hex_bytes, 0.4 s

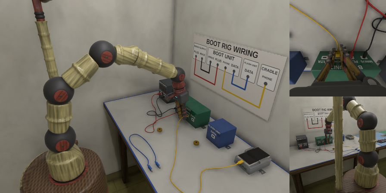R 216 655 1032, 19 98 11, -46 0 89, 14. Base. Camera 1529, -1 45 89, 100 2 0

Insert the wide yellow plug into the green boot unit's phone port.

8508097FF80A82C7FAF10800800800
